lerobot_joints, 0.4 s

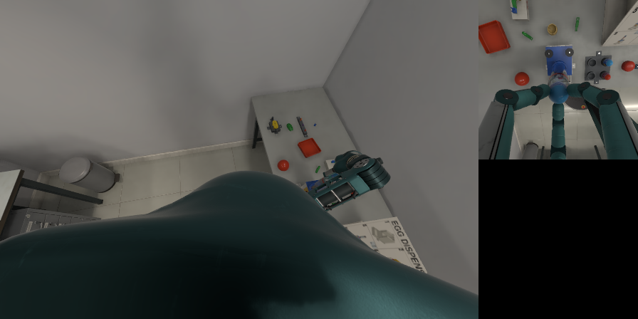R joints 55 19 111 25 -93 148, 367 -334 326, 4 -6 -100, -97 25 -6, 25, tips 0 -22 152, 20 12 152, -15 9 151. Torso joints 840. Base. Camera 90 9 962, 42 6 -91, 15 -99 0
{"j1.pos": 55.3, "j2.pos": 18.9, "j3.pos": 110.7, "j4.pos": 25.0, "j5.pos": -92.7, "j6.pos": 147.7, "grip.pos": 17, "thumb_x.pos": 0.0, "thumb_y.pos": -22.3, "thumb_z.pos": 152.0, "index_x.pos": 20.1, "index_y.pos": 11.6, "index_z.pos": 152.0, "middle_x.pos": -15.3, "middle_y.pos": 8.8, "middle_z.pos": 150.7, "t1.pos": 839.6, "forward.pos": 0.0, "left.pos": 0.0, "turn_left.pos": 0.0}

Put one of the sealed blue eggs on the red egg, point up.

{"j1.pos": 55.4, "j2.pos": 17.2, "j3.pos": 108.5, "j4.pos": 25.0, "j5.pos": -89.1, "j6.pos": 146.0, "grip.pos": 7, "thumb_x.pos": 0.0, "thumb_y.pos": -17.3, "thumb_z.pos": 150.0, "index_x.pos": 14.1, "index_y.pos": 5.6, "index_z.pos": 149.0, "middle_x.pos": -12.3, "middle_y.pos": 6.8, "middle_z.pos": 148.7, "t1.pos": 839.6, "forward.pos": -0.1, "left.pos": 0.0, "turn_left.pos": 0.0}
